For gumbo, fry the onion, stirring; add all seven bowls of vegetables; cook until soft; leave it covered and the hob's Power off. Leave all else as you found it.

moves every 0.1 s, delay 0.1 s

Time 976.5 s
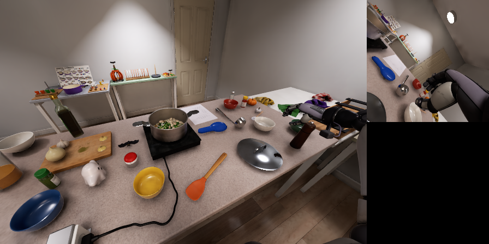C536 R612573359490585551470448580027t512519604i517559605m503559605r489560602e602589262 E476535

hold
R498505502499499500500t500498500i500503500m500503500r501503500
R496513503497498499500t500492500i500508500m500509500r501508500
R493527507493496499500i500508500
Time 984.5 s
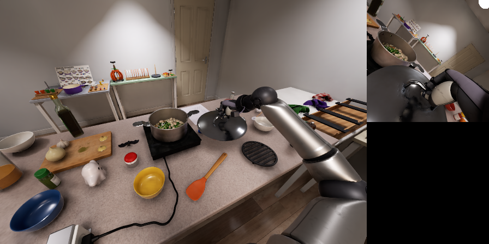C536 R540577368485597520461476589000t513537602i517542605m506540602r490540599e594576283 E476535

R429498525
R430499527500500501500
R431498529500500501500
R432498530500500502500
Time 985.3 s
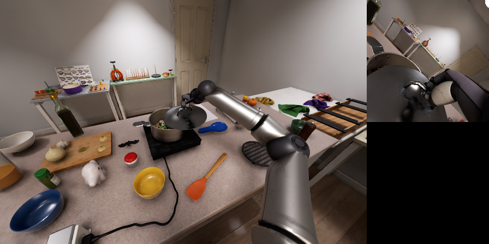C536 R498577386482597519461475589000t513537602i518542605m506540602r490540600e569564307 E476535

R439498529500500501500i497474483
R451498523
R464498516
R479497509501501501500
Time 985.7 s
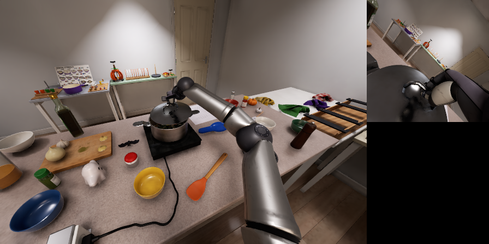C536 R480577395481597518461476589000t513537602i518542605m506540602r490540600e550561314 E476535

hold
hold
hold
hold
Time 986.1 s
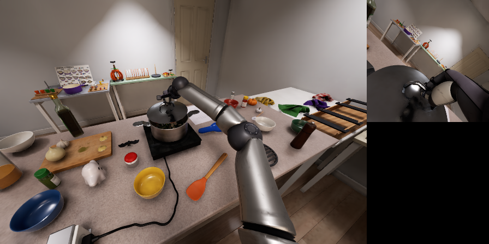C536 R476577397480596519462475589000t513537602i518542605m506540602r490540599e543560315 E476535

hold
hold
R500497497
R501496497
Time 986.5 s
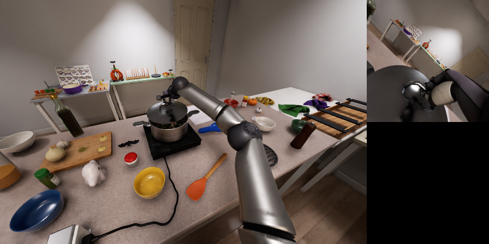C536 R476577397480596519462475589000t513537602i518542605m506540602r490540599e543560315 E476535

hold
R501497497
hold
hold
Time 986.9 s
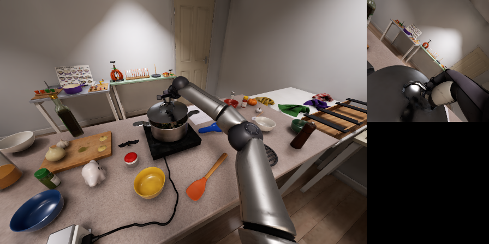C536 R476577397480596519462475589000t513537602i518542605m506540602r490540599e544560315 E476535

hold
R502507497498500502500t505530482
R505516497496499504500i497473482r501497499
R506521497496499504500e511515502
R505519498497500503500t505530481
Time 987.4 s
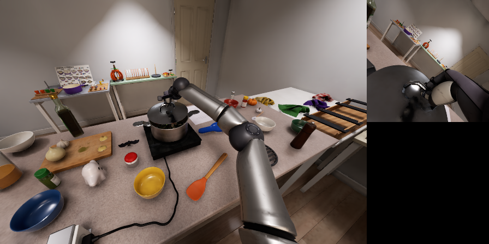C536 R477579397479596517462476589000t513537602i518541604m506540602r490540599e545561315 E476535

R502514498m498493497
R500512498t504524487i498479488m498495497r500498499
R499507498t501509497i499493497m499498499r500499500
R500504498t500499500i500501500m501501500r500501500
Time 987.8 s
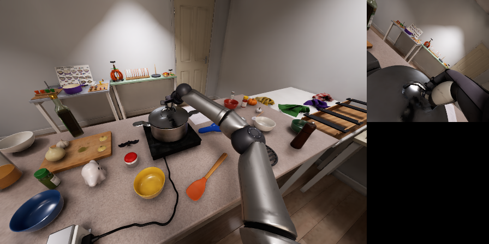C536 R478585397476596515463477590000t513537602i518541604m506539602r490539599e547565316 E476535

Rt500498500i500502500m502503500r500503500
Rt500497500i500502500m502504500r500504500
Rt500496500i500503500m501504500r500505500
Rt499487501i500514500m501512501r500511501
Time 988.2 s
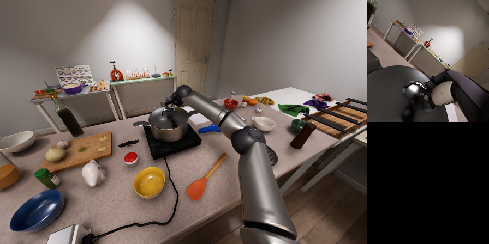C536 R478586397476596515463477590000t513535603i518544605m506542602r490542600e548565316 E476535

Rt499479501i501521500m500519502r499522502
Rt500481501m498516502
Rt500487501i499513500m498514502
Rm497508501r500507501
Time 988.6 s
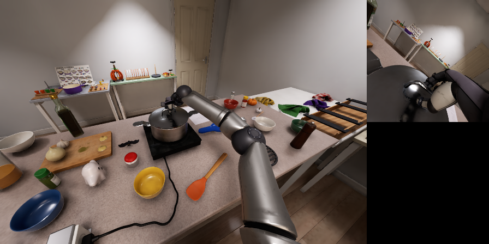C536 R478586397476596515463477590030t512517604i519562605m507559604r490561602e548565316 E476535

hold
Rt500499500i500501500m498503500r500503500
hold
R499498498
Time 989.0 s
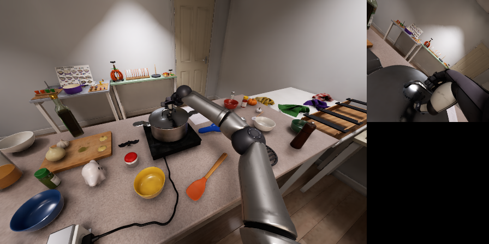C536 R478586397476596515463477590043t513511605i517567605m504567605r489567602e548565316 E476535

R499494498
R499487498
R499475499
R499464499
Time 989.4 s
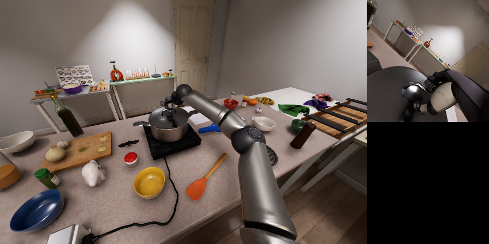C536 R478584397476596515463477590043t513511604i518568605m503568605r489568602e547565316 E476535

R500453499
R499448498
R500453498
R499463498
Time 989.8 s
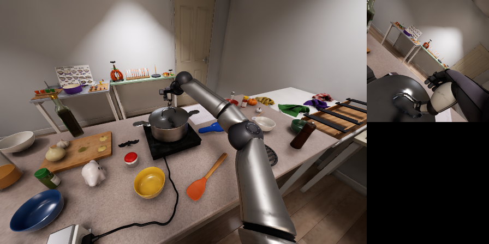C536 R478571397476596515463477590043t513511604i518568605m503568605r489568602e543559315 E476535

R499477498
hold
hold
hold
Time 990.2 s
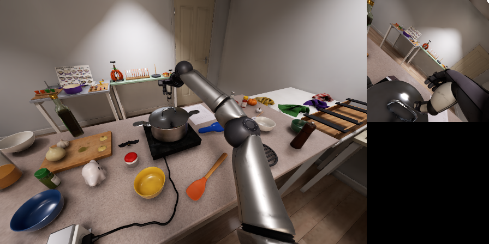C536 R478564397476596515463477590043t513511604i518568605m503568605r489568602e539555314 E476535

hold
R497497492501498500500
R492495484502497500500e511503500
R485491470503493500500
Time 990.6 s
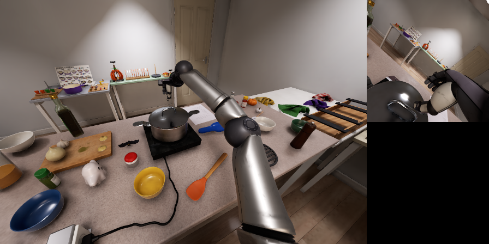C536 R477563396476596515462477590043t513511604i518568605m503568605r489568602e540555314 E476535

R478488457504491501500
R473485446505488501500
R469483439506487501500
R467483436507486500500e517495494
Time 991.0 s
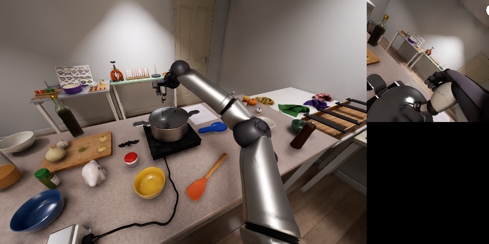C536 R472561386474595516456473586043t513511604i518568605m503568605r489568602e546555313 E476535

R467482435507485500500e512495495
R467482434506485500500e507495496
R467482434506485501500
R466482434506485501500
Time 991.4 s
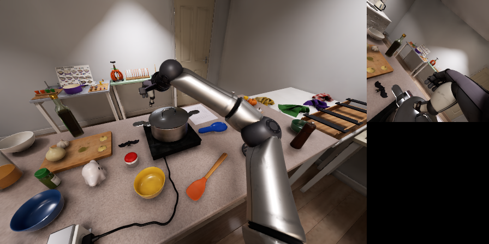C536 R462555367471594519443467576043t513511604i518568605m503568605r489568602e550553312 E476535

R466483435506485501500
R466482435507485500500
R467483435507485500500e489488497
R468483437506486500500e486488497
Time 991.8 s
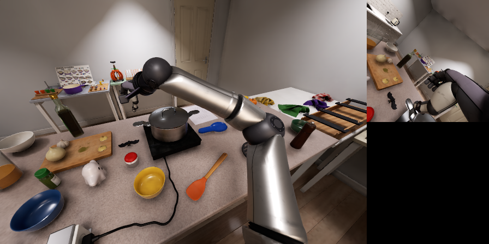C536 R452550347467592521433462563043t513511604i518568605m503568605r489568602e549549310 E476535

R469485441506487501500e484488497
R475487452505489501500e486489497
R481491464503492500500e489491497
R489494478502495500500e493495499
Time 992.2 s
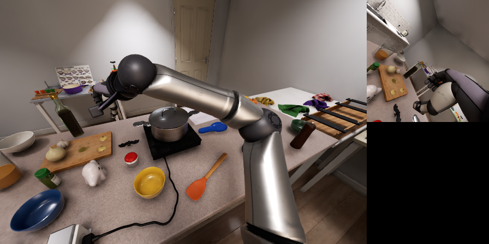C536 R442545328464590523424457549043t513511604i518568605m503568605r489568602e545546309 E476535

hold
hold
hold
hold
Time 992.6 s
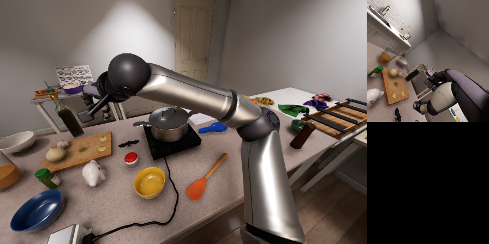C536 R440544324463590522423457547043t513511604i518568605m503568605r489568602e544545309 E476535

hold
hold
R498500499
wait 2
R499500499
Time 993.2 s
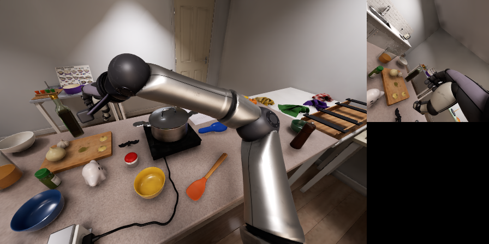C536 R440544324463590522423457546043t513511604i518568605m503568605r489568602e543545309 E476535

hold
hold
B500501500
B499505500
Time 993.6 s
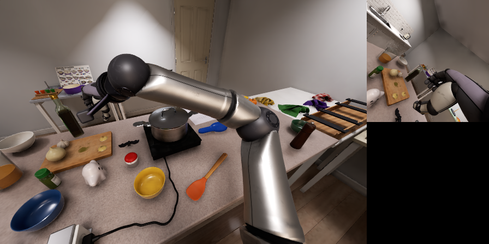C536 R440544324463590522423457546043t513511604i518568605m503568605r489568602e543545309 E476535

B497510500
B496517500
R497499497 B494523500
B493528500
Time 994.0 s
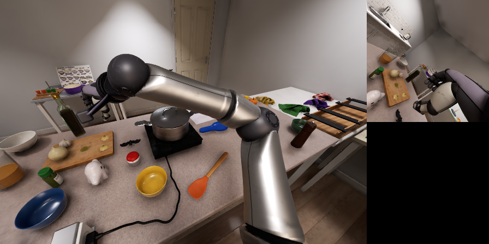C536 R440544324463590522423457547043t513511604i518568605m503568605r489568602e542545308 E476535

B491533500
B491538500
B489543500
B488548500
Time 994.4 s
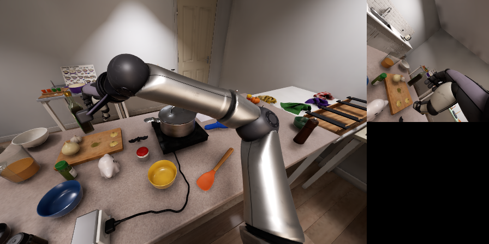C536 R440544324463590522423457547043t513511604i518568605m503568605r489568602e543545309 E476535

B487552500
B486556500
B485560500
B484563500
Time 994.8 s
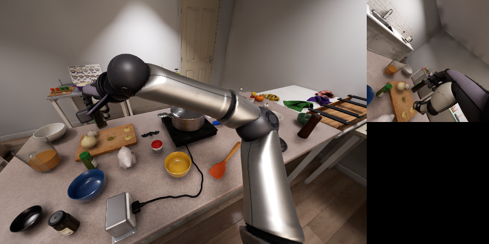C536 R440544324463590522423457546043t513511604i518568605m503568605r489568602e543545309 E476535

B484566501
B483568501
B482570500
B482572500
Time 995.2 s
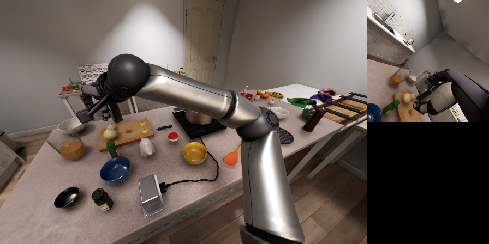C536 R440544324463590522423457546043t513511604i518568605m503568605r489568602e540545307 E476535

B482574500
B482574500
B481574500
B481574500
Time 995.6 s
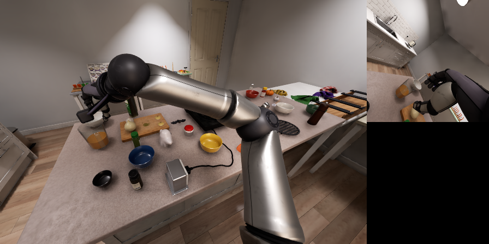C536 R440544324463590522423457546043t513511604i518568605m503568605r489568602e543545309 E476535

B481574500
B482572500
B483570501
B483568501
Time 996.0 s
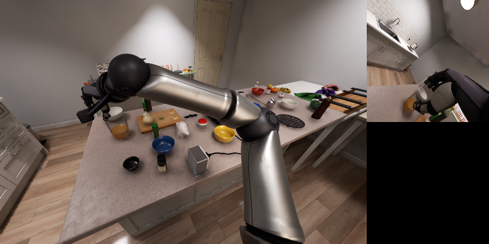C536 R440544324463590522423457546043t513511604i518568605m503568605r489568602e543545309 E476535

B483567500
B484564500
B485560500
B486556500
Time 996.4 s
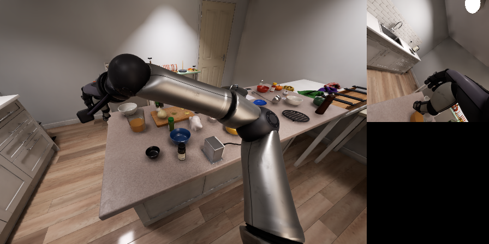C536 R440544324463590522423457546043t513511604i518568605m503568605r489568602e543545309 E476535

B487553500
B488549500
B489544500
B490539500
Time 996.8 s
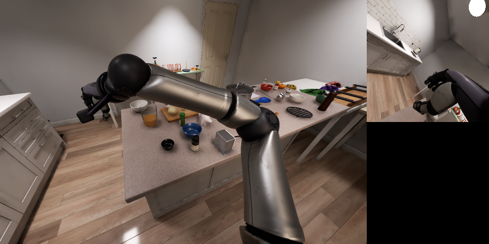C536 R440544324463590522423457546043t513511604i518568605m503568605r489568602e544545309 E476535

B492534500
B493529500
B494523500
B495517500
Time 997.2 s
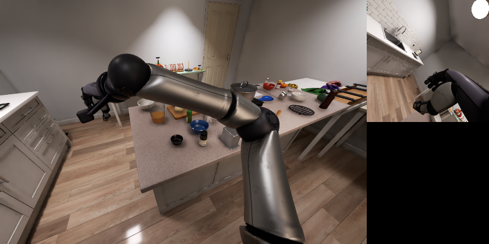C536 R440544324463590522423457546043t513511604i518568605m503568605r489568602e542545309 E476535

B497512500
hold
B500503498
B500505494
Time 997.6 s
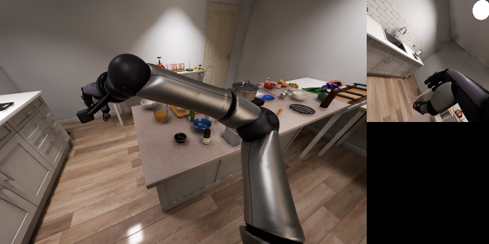C536 R440544324463590522423457546043t513511604i518568605m503568605r489568602e544545310 E476535

B500511487
B500516479
B501522472
B501527465
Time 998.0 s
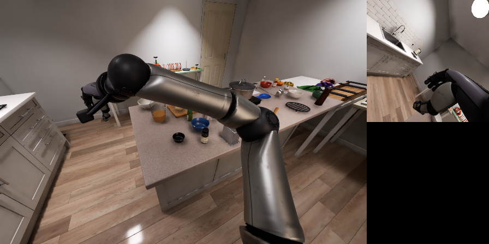C536 R440544324463590522423457547043t513511604i518568605m503568605r489568602e543545309 E476535

B501532459
B501537453
B502541447
B503545441
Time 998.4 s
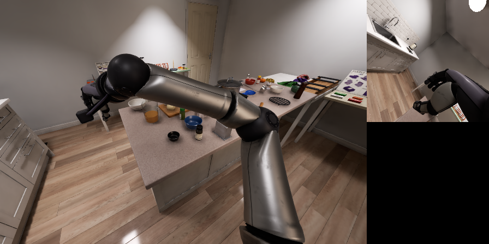C536 R440544324463590522423457547043t513511604i518568605m503568605r489568602e543545307 E476535

B503549436
B503553431
B504556427
B504559424
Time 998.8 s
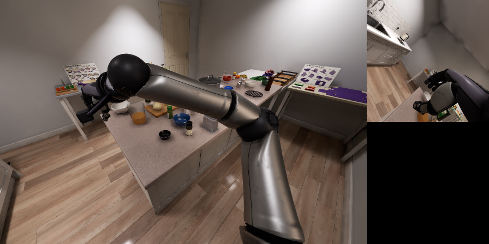C536 R440544324463590522423457546043t513511604i518568605m503568605r489568602e543545307 E476535

B504561421
B505563418
B505565415
B505567413
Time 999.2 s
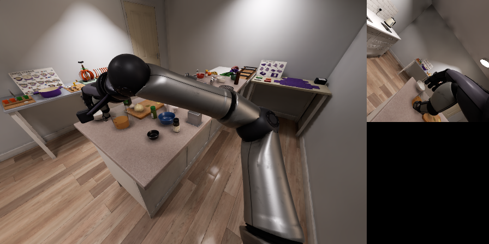C536 R440544324463590522423457546043t513511604i518568605m503568605r489568602e543545309 E476535

B505567413
B506567413
B506567413
B506567413
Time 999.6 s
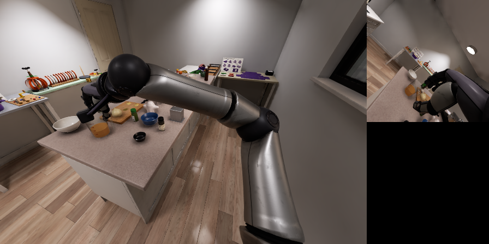C536 R440544324463590522423457546043t513511604i518568605m503568605r489568602e543545310 E476535

B505565414
B505564417
B504562419
B504560422
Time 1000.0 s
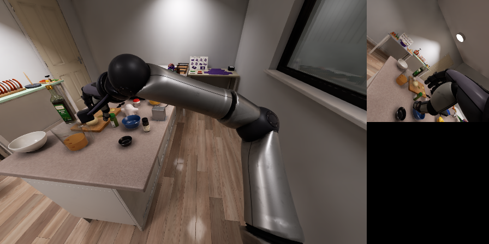C536 R440544324463590522423457546043t513511604i518568605m503568605r489568602e543545309 E476535

B504557426
B504554430
B503550434
B503546439
